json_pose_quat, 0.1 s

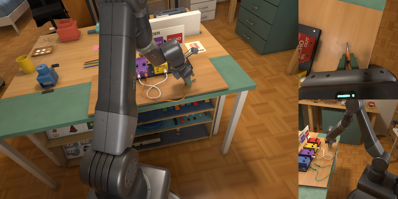R 606 -134 34, 25 -26 -93, -72 -70 0, 12. Camera -105 -208 631, 66 27 -70, 26 -96 -13
{"arm": {"position": [0.606, -0.134, 0.034], "rotation": [0.073, 0.905, -0.383, 0.170], "gripper": 0.012}}

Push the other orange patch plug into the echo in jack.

{"arm": {"position": [0.607, -0.133, 0.042], "rotation": [0.070, 0.912, -0.367, 0.171], "gripper": 0.000}}
